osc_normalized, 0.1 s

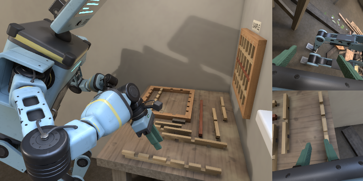R 517 -305 849, 52 -13 -84, -24 -97 0, 34. L 247 146 730, -21 -67 -71, -91 -12 39, 110. Camera 436 -908 1300, 1 92 -38, 100 -2 -2

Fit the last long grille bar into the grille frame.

[-0.008, -0.055, 0.000, 0.002, -0.002, -0.048, 0.38, 0.000, 0.000, 0.000, 0.000, 0.000, 0.000, -1.00]
